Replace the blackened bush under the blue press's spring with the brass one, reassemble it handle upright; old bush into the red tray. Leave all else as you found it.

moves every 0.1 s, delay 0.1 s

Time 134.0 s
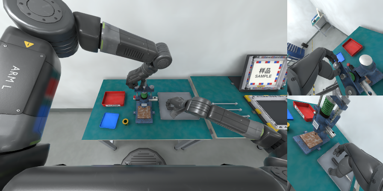C552 R543633323500600500465500594050t515514624i523579625m506579625r490540566l479539559e622590263 L490596340500600500595500470025t515473624i524433625m505434625r490458556l478458551e445516310 E500552

L498499498500563499500i500499500r500501502l500501501
L498498498500563500500r500501504l501502503
L499499499500563500500m501499500l501502505e447498488
L499499499500562500500r500501506
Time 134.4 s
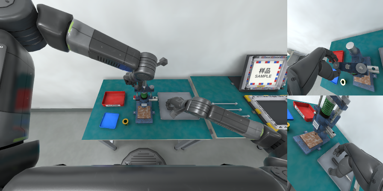C552 R543633323500600500465499594050t515514624i523579625m506579625r490540566l479539559e622590263 L490596340500600500536500407029t515476624i524431625m506431626r490459559l478460553e426513306 E500552

L499499499500560499500e445508484
L498499499500553499500i500499500r500501505l500500502
L498499500500545499500r500500502e469504487
L498500500500541500500r500500502l500500502e481499489
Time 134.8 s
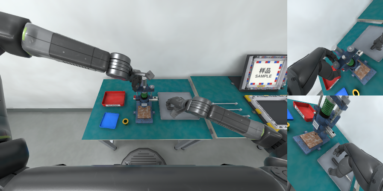C552 R544632323500600500465499594050t515514624i523579625m506579625r490540566l479539559e623589263 L490596339500600500457500410030t515476624i524431625m506431626r490460565l478461557e408515300 E500552

L500499501500537499500
L500498501500533499500l501500502
L500498501500532499500e482530503
L499499500501532499500e478549507
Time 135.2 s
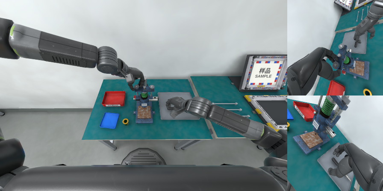C552 R543632323500600500465500594050t515514624i523579625m506579625r490540566l479539559e622590263 L490595339500600500419500442030t515476624i524430625m506430626r490460566l479461559e402519299 E500552

L498500499500535500500e483559510
L498499500500538500500e494560512
Re500500500 L499500500500541500500e506554514
L500500500500546500500
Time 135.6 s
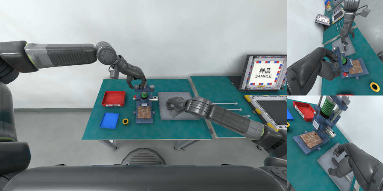C552 R544632323500600500465500594050t515514624i523579625m506579625r490540566l479539559e623589263 L490595340500600499401500488030t515476624i524430625m506431626r490460566l479461559e399543303 E500552

L501499500501553500500
R500499499 L501499499501558500500
L500499499500561500500e550506521
L500499499500563500500
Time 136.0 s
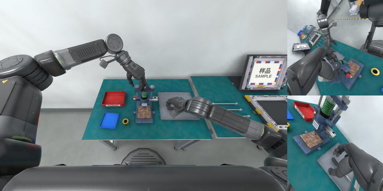C552 R543632323500600500465500594050t515514624i523579625m506579625r490540566l479539559e622589263 L490596340500600500419500559030t515476624i524430625m506431626r490460566l479461559e415550312 E500552

L500499499501564500500e560495517
L500500499501563501500e558484512
Re500502500 L500498499501562501500e553468506
L499498499501563501500e547465501
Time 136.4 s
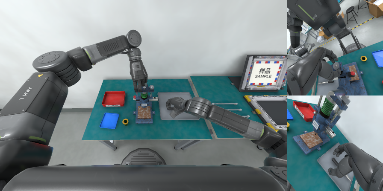C552 R543632323500600500465500594050t515514624i523579625m506579625r490540566l479539559e622590263 L491596339501600499496501600030t515476624i524430625m506431626r490460566l479461559e437545316 E500552

L498497500502563501500e537466497
L497499500501547501500
L497499500501524501500e511488498
L498499500
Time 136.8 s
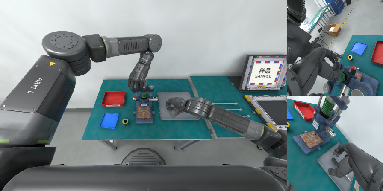C552 R543633323500600500465500594050t515514624i523579625m506579625r490540566l479539559e622590263 L490596340500600499565501576030t515476624i524430625m506431626r490460566l479461559e447536316 E500552

hold
Lm500501499
L500499499500499500500t500496500i500505500m500506499
Lm500505500
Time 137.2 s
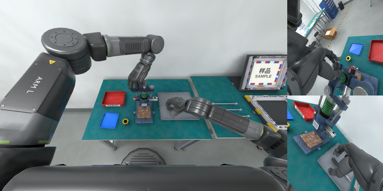C552 R543633323500600500465500594050t515514624i523579625m506579625r490540566l479539559e622590263 L490596340500600500566500575030t515476624i524430625m506431625r490460566l479461559e447535316 E500552

L499499499500499500500i500505500m500504500
L498499499500498500500t500497500
Lt499500500i500501500m500501500
L499499500500498500500t501488497i499506498m500506498r500500498l500500499
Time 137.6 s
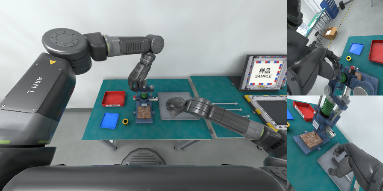C552 R543633323500600500465500594050t515514624i523579625m506579625r490540566l479539559e622590263 L490596340500600500565500576023t515473624i524435626m506435625r490460566l479461559e447536316 E500552

L499499500500483500500t503477492i498512496m499511495r500500497l500500497
L499499499501460500500t504471489i498515495m499514494
L498499499501444500500r500500497l501500497e472505500
L498499499500439499500t504472489i497516494m500513494r500500497
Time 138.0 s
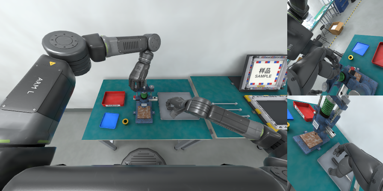C552 R543633323500600500465500594050t515514624i523579625m506579625r490540566l479539559e622590263 L490596340499600500533500594018t515470623i524436625m506438624r490460563l479461557e441538316 E500552

L498499499500437499500i497516495l501499498e453499495
L498499498500437499500r500500497l500500498
L498499498500437500500m499513495l500500498e443492485
L498499498500437500500e445485480
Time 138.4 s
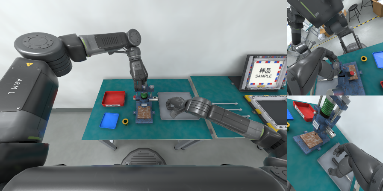C552 R543632323500600500465500594050t515514624i523579625m506579625r490540566l479539559e622590263 L490596340500600500448500585018t513470624i524437625m507438624r490460560l479460554e421536313 E500552

L498499498500437500500t506472489r500499497l500499498
L498499498501437499500e459473474
L498499498501441499500
L499499498501446499500e493449476
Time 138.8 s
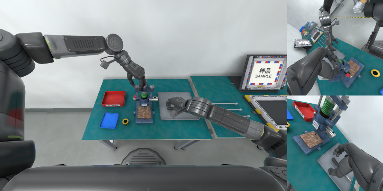C552 R543632323500600500465500594050t515514624i523579625m506579625r490540566l479539559e622590263 L490595340499600500401499513018t514470624i525436625m506437625r490459557l478459552e405525303 E500552

L499500498501453500500t507472489i497516494r500499499l500499499
L499499497501466500500
L499499497500480500500
L499499498500487500500r499498499
